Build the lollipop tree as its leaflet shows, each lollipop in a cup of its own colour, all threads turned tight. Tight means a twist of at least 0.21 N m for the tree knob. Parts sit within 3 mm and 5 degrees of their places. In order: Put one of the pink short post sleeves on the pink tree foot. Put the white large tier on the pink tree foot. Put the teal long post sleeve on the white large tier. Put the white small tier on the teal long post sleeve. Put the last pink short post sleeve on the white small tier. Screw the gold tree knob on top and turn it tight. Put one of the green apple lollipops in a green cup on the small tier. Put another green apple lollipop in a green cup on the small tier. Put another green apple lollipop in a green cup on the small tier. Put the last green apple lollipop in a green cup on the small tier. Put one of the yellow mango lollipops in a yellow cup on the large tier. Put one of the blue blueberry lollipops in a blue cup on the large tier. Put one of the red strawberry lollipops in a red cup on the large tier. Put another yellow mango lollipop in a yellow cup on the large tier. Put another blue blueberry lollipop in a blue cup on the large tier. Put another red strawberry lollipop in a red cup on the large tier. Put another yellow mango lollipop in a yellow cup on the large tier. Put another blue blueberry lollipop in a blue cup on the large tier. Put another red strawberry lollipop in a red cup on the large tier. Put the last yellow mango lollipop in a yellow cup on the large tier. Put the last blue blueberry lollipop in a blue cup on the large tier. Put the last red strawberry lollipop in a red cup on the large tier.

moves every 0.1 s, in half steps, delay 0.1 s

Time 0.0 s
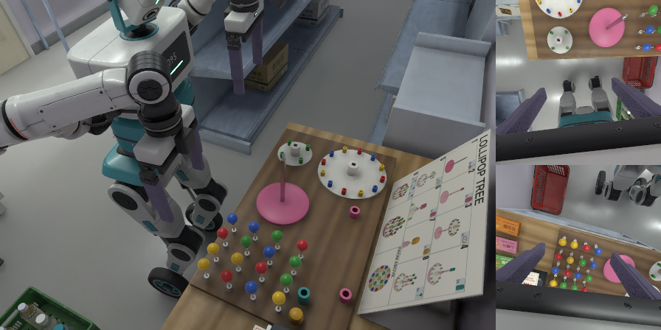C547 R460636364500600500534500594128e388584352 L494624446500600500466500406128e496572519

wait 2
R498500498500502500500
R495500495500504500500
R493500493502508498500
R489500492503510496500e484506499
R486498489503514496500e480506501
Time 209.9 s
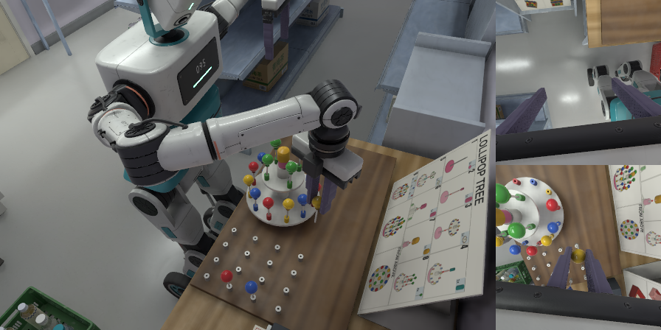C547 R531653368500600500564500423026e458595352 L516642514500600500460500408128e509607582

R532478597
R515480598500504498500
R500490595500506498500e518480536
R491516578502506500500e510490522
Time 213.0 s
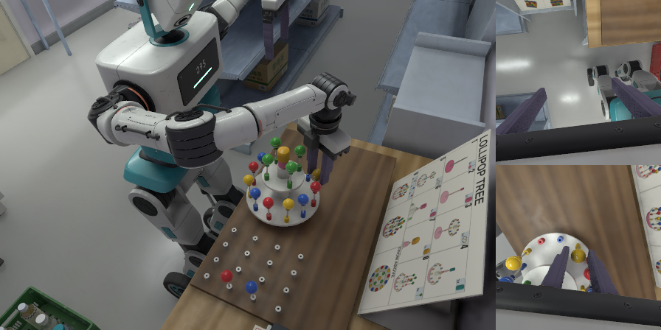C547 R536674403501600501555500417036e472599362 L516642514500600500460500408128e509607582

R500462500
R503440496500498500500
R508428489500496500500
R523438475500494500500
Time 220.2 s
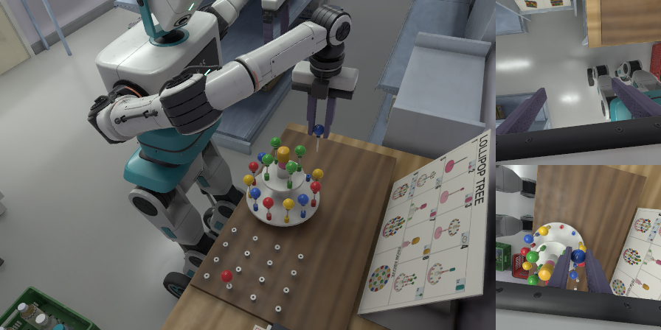C547 R535643411501600499592499462026e472587371 L516642514500600500460500408128e509607582

R488590510502492502500e505530481
R497586504502494500500e509534485
R500566500500496500500
R500542498500498500500
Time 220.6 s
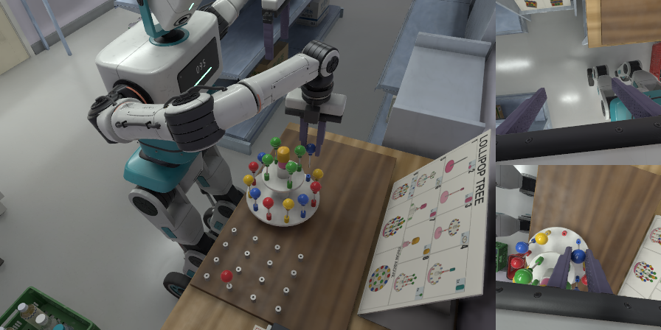C547 R532664414500600500595500467026e473593367 L516643514500600500460500408128e509607582

R500520500
hold
hold
R500504498
R501506496
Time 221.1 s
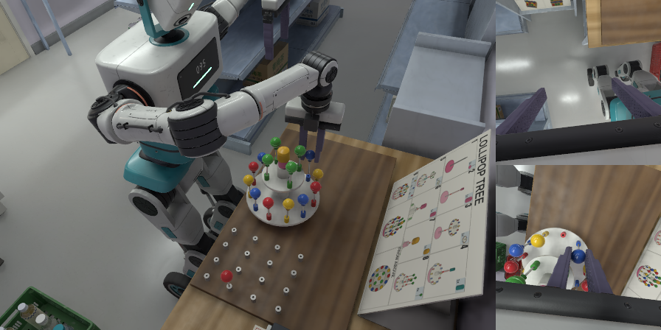C547 R532668414500600501595500468026e474596366 L516642514500600500460500408128e509607582

R498506498
hold
R500508500
R500516500
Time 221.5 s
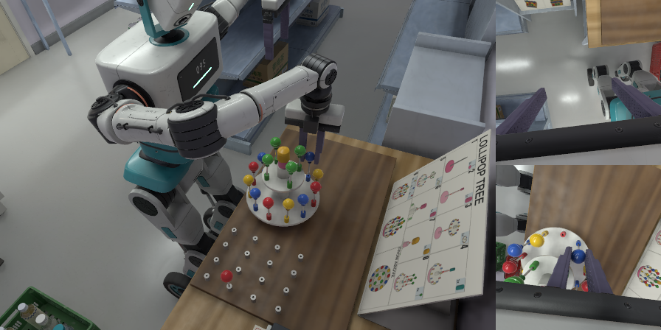C547 R532669413500600501595500468026e474597365 L516642514500600500460500408128e509607582

R500524500
R500526500
R502516500
hold
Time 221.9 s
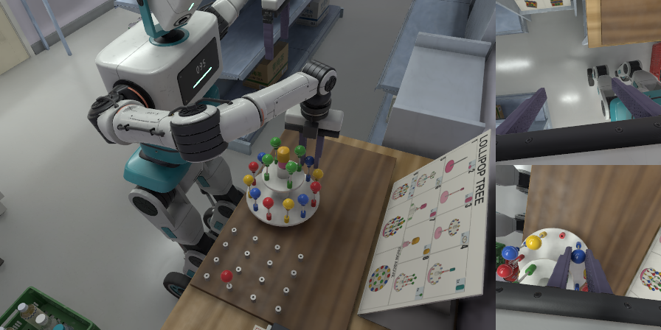C547 R532673414500600501595500468026e474599365 L516642514500600500460500408128e509607582

hold
R500500500500500498510
hold
R500500500500500500500
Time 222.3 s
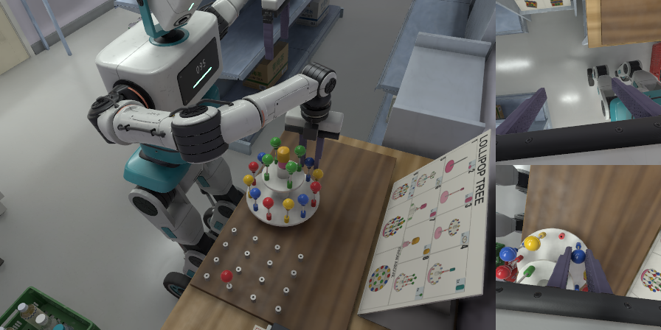C547 R532674413500600501595500468026e474599365 L516642514500600500460500408128e509607582

hold
hold
hold
R500496500
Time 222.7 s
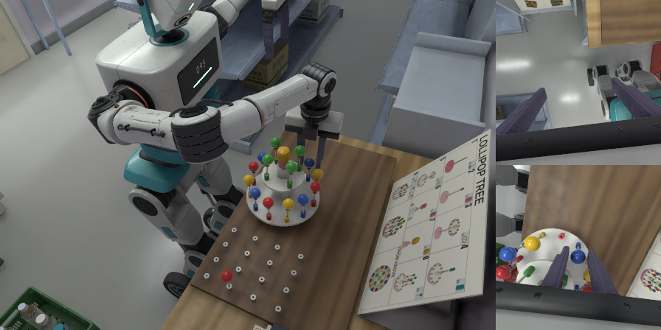C547 R532674414500600501595500468036e474599365 L516642514500600500460500408128e509607582

R500476500
R500452500
R500426500500496500500
R498406500500492500500
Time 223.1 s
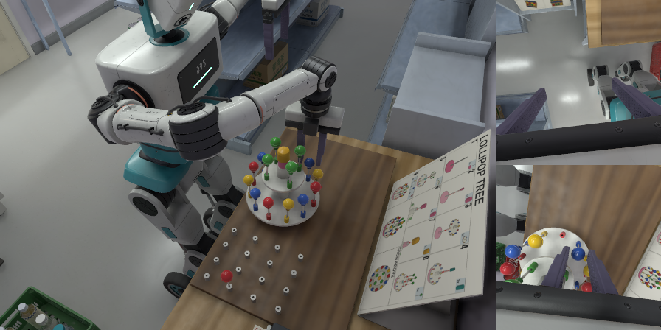C547 R532669413501600501595500468036e474597365 L516642514500600500460500408128e509607582

R497400493500490500500
R490402486500488500500e480458509
R479410470500488500500
R467420454500486500500
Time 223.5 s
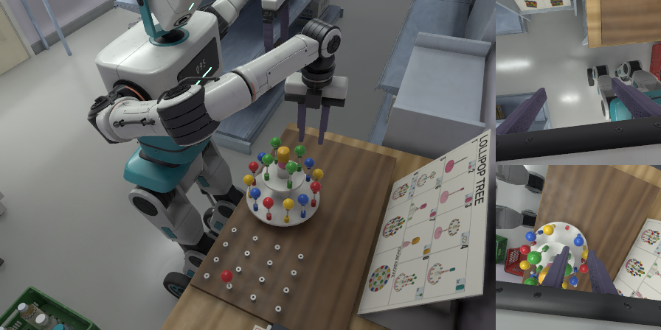C547 R531650412501600501597500474036e470588367 L516642514500600500460500408128e509607582

R456438440500486500500
R448458428500488502503
R443478421498488502500
R441492419498490502500e434508446
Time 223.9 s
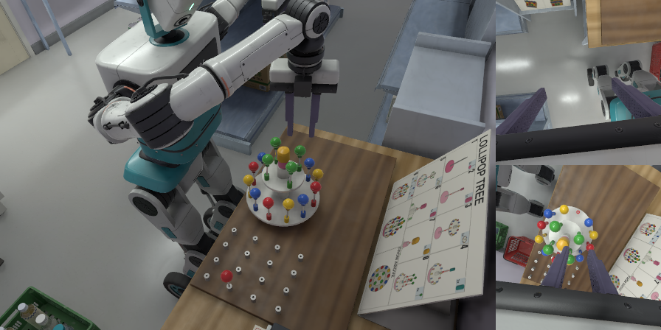C547 R521633399501600501599499485036e460585359 L516642514500600500460500408128e509607582

R441504417500490502500e432516446
R441514419500490502500e432526448
R443526421500490502500e431534452
R443532421500490502500e430536457
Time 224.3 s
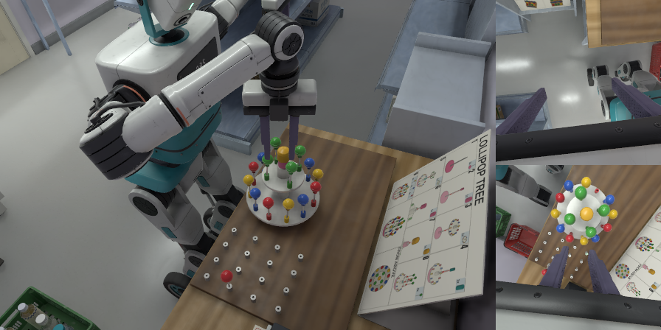C547 R508633381501600501600499493039e444589347 L516642514500600500460500408128e509607582

R445538421500490502500
R446542426498488500500
R448546428498488500500
R449550428500490502500
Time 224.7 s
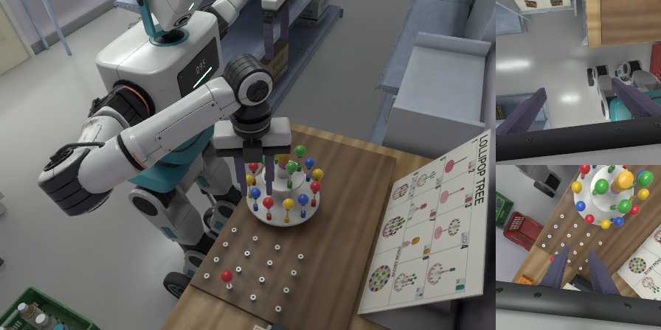C547 R496642364501600501600499502039e428598338 L516642514500600500460500408128e509607582

R449554430500490502500
R451558433500488500500
R458568440498488500500
R466578451498490502500
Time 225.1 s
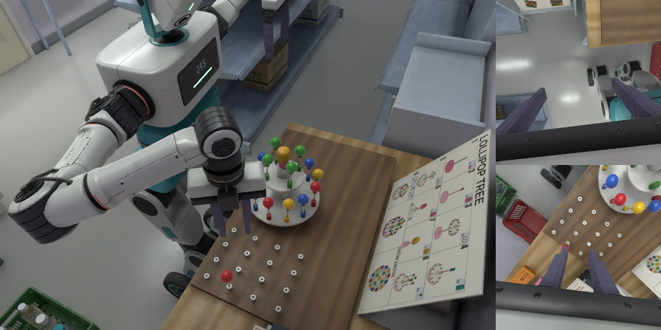C547 R484654348501600501599499511039e413609334 L516642514500600500460500408128e509607582

R477582468500490502500
R489580484500490500500
R495564493
R498542498
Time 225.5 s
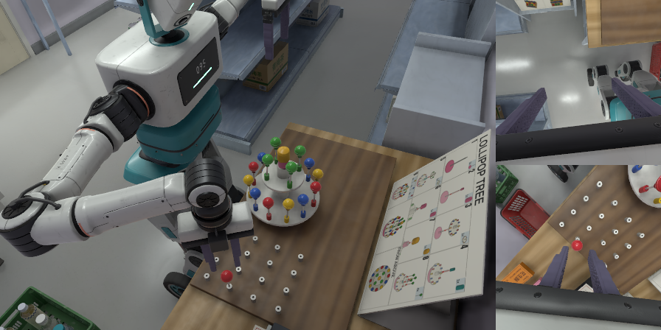C547 R479669341500600501598499518039e405617334 L516642514500600500460500408128e509607582

R500520500
hold
hold
R500510502
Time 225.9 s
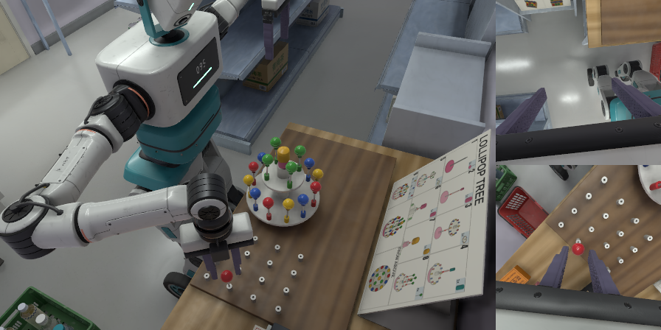C547 R478677340501600501598499519039e404619334 L516642514500600500460500408128e509607582

R499524504
R500530502
R500530500
R500526502e498496502
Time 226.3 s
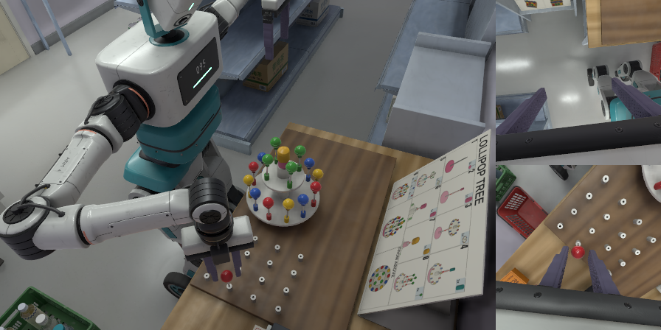C547 R478682340501600501598499519039e403620334 L516642514500600500460500408128e509607582

R500518502
R500508500
hold
hold
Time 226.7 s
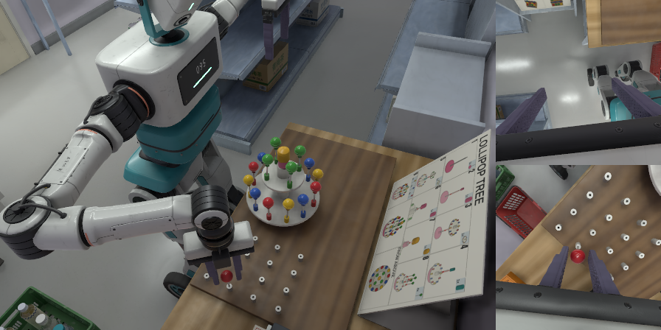C547 R478686341501600501598499519039e403619334 L516642514500600500460500408128e509607582

R500500500500498500482
hold
hold
hold
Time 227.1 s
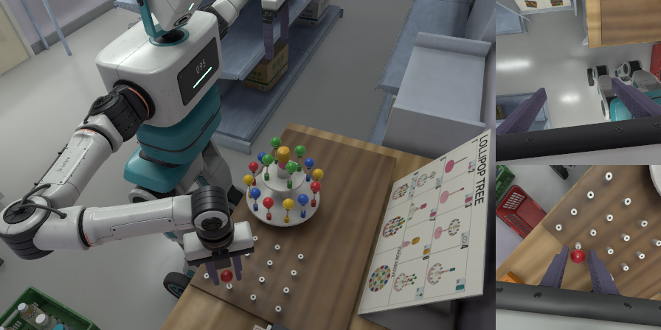C547 R478686341501600501598499520039e403619334 L516642514500600500460500408128e509607582

hold
hold
hold
R500500500500500500494
hold
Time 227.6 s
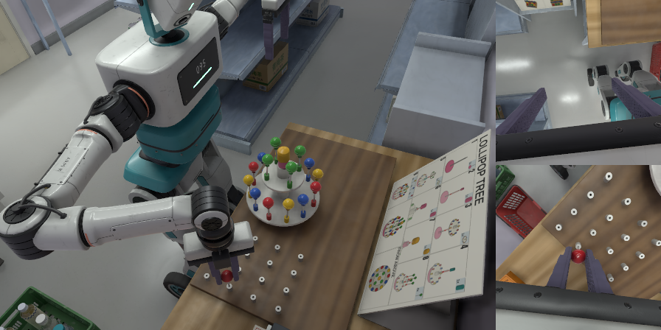C547 R478686341501600501598499520026e403619334 L516642514500600500460500408128e509607582

hold
hold
R500478500
R500454500
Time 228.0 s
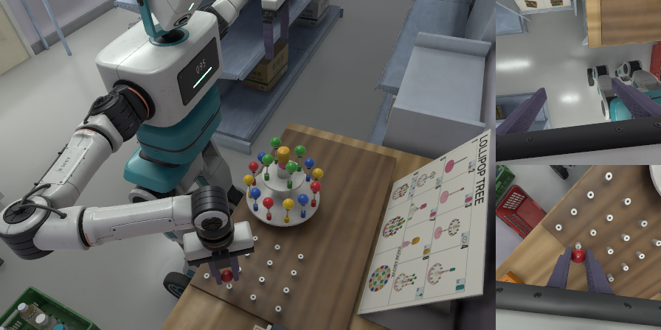C547 R478685341501600501598499520026e403619334 L516642514500600500460500408128e509607582

R502434500
R502420502500496500500
R506408511500494502500
R512400522500492502500
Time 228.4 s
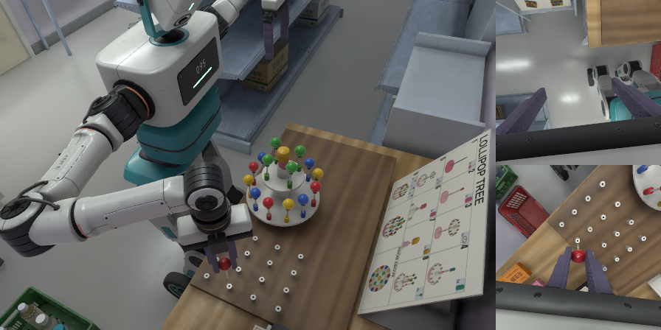C547 R479672341501600501598499521026e404617334 L516642514500600500460500408128e509607582

R518402536500492502500
R524408547500492500500e546450506
R533416558500492500500
R537424567500492500500
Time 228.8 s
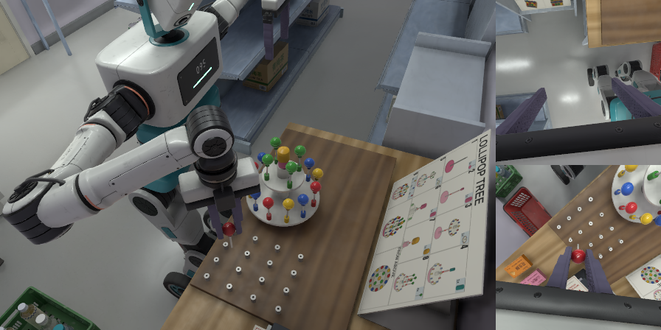C547 R483650348501600500596499527026e413608334 L516642514500600500460500408128e509607582

R540434574502492500500
R543440579502492500500e558436528
R545444583500492500500e552424539
R546450585500492498500e551428545
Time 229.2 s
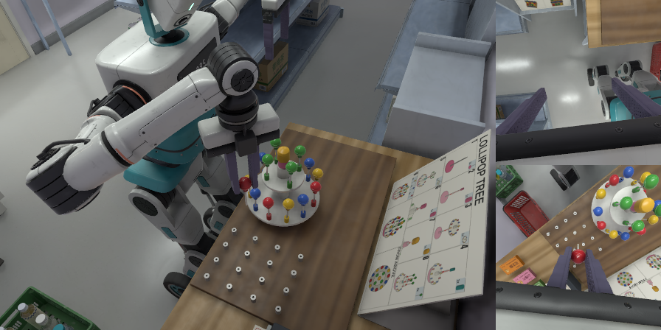C547 R493633367500600500594500534026e427595339 L516642514500600500460500408128e509607582

R548458587500492498500e557444546
R550464588502492498500e565456548
R551474590502492498500e566464550
R553484594500494498500e565470556
